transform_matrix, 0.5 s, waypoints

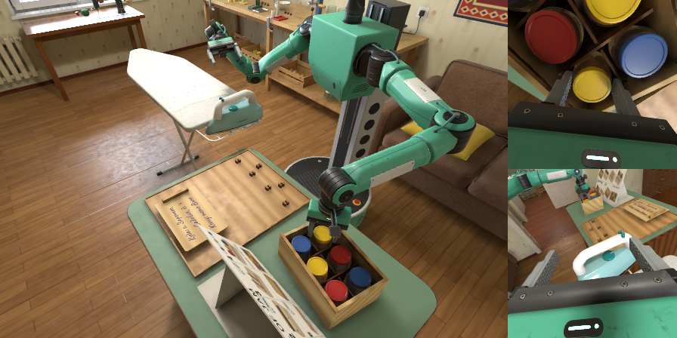R 558 -157 324, 4 96 -28, 99 -7 -10, 110. L 544 657 90, 1 0 -100, 77 -63 1, 61. Base. Camera 916 1042 803, -28 -69 -67, -93 38 -1
right matrix: 0.112 0.993 0.042 0.558 0.272 -0.072 0.960 -0.157 0.956 -0.096 -0.278 0.324; gripper: 0.110
left matrix: 0.633 0.774 0.011 0.544 0.774 -0.633 -0.001 0.657 0.006 0.009 -1.000 0.090; gripper: 0.061
base: 0.000 0.000 0.000

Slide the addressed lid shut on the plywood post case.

right matrix: 0.112 0.993 0.043 0.557 0.271 -0.072 0.960 -0.158 0.956 -0.096 -0.277 0.325
left matrix: 0.633 0.774 0.005 0.548 0.774 -0.633 0.002 0.652 0.005 0.002 -1.000 0.131
